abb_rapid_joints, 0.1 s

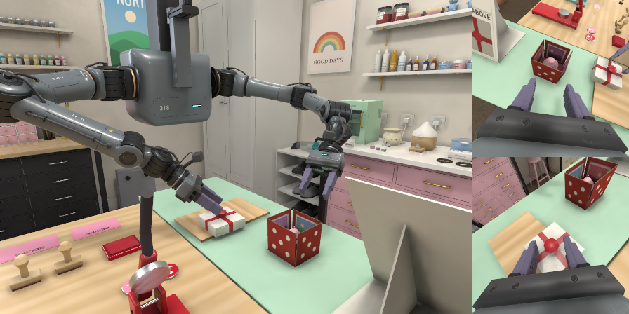R joints 87 57 -123 126 -7 -20 -101, 440 -90 74, 44 63 -64, 82 -57 0, 50. L joints 76 41 -85 77 -44 22 -125, 627 109 123, 19 -74 -65, -97 -25 0, 56. Torso joints 378. Base. Camera 1048 -489 407, -76 59 -25, 62 79 -2
T_ROB_R: MoveAbsJ [86.7,56.7,-122.8,125.6,-7.3,-20.0,-101.2], vmax, fine, tool0;
T_ROB_R: g_MoveTo 50.2;
T_ROB_L: MoveAbsJ [76.0,40.6,-85.4,77.2,-43.9,22.3,-125.4], vmax, fine, tool0;
T_ROB_L: g_MoveTo 56.0;
Set_torso [378.3];
Set_base [0.0,0.0,0.0];

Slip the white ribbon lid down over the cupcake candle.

T_ROB_R: MoveAbsJ [84.3,53.7,-122.4,122.6,-5.5,-20.2,-101.7], vmax, fine, tool0;
